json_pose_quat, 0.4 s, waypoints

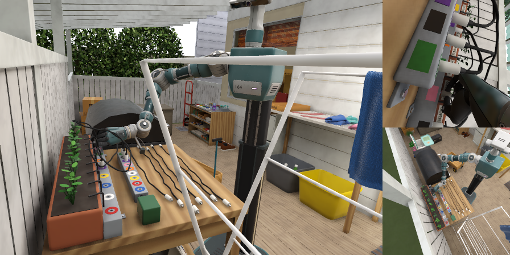R 557 -450 68, 56 -75 -35, 83 53 19, 1, tips 14 35 106, 18 57 108, 7 45 63, -10 43 56, -22 42 51. Base. Camera 1053 484 421, -76 -61 -25, -64 77 6
{"arm": {"position": [0.557, -0.450, 0.068], "rotation": [0.534, 0.441, 0.692, -0.203], "gripper": 0.001, "thumb": [0.014, 0.035, 0.106], "index": [0.018, 0.057, 0.108], "middle": [0.007, 0.045, 0.063], "ring": [-0.010, 0.043, 0.056], "little": [-0.022, 0.042, 0.051]}, "base": [0.000, 0.000, 0.000]}

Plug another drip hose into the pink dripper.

{"arm": {"position": [0.552, -0.449, 0.052], "rotation": [0.539, 0.481, 0.666, -0.186], "gripper": 0.000, "thumb": [0.022, 0.065, 0.084], "index": [0.025, 0.030, 0.085], "ring": [-0.010, 0.043, 0.055]}, "base": [0.000, 0.000, -0.001]}
